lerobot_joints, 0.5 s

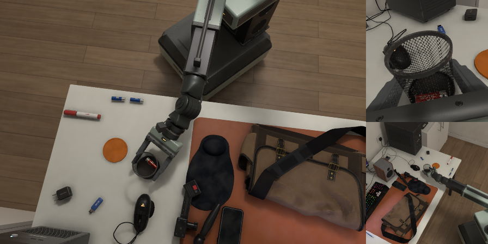R joints -40 145 137 35 49, 782 487 788, 88 23 -43, 25 -97 0, 79. Torso joints 398. Camera 737 644 1706, -16 -22 -96, -80 61 0
{"j1.pos": -40.2, "j2.pos": 145.3, "j3.pos": 137.5, "j4.pos": 35.4, "j5.pos": 48.6, "grip.pos": 72, "t1.pos": 397.6}

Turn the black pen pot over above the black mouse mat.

{"j1.pos": -40.4, "j2.pos": 137.0, "j3.pos": 129.9, "j4.pos": 32.4, "j5.pos": 55.1, "grip.pos": 63, "t1.pos": 397.6}
